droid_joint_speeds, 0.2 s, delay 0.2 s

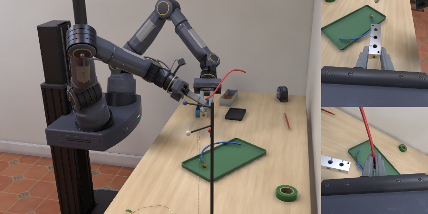R joints 40 28 61 128 -129 52 75, 531 -191 184, 88 -6 -47, 20 -85 48, 4. L joints -16 44 -7 94 63 47 59, 516 -64 122, 9 -85 -52, -100 -10 0, 25. Torso joints 449. Camera 818 -1571 734, -29 88 -37, 96 29 -4

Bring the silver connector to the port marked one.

[-0.39, 0.34, -0.16, 0.02, -0.21, 0.43, 0.06, 1.00, 0.00, 0.00, 0.00, 0.00, 0.00, 0.00, 0.00, 1.00, 0.000]
